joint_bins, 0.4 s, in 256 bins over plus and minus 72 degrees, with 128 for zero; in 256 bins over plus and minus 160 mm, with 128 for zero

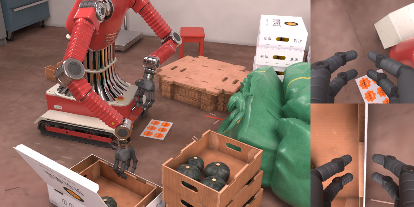R joints 40 62 -52 78 61 -45 -59, 420 -510 97, 0 0 -100, 26 97 0, 34, tips 18 -25 146, 18 25 146, -18 25 146, -18 -25 146. L joints 76 10 -94 103 45 -70 69, 364 -135 252, -10 -34 -93, -91 41 -5, 16, tips 18 16 146, 18 -16 147, -18 -16 146, -18 16 147. Torso joints 5. Camera 984 -1733 1132, -29 84 -45, 95 33 0

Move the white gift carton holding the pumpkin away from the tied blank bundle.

123 145 131 156 126 122 145 69 128 128 128 128 128 128 128 128 128 128 128 128 128 128 128 128 128 128 128 33 128 128 128 128 128 128 128 128 128 128 128 128 128
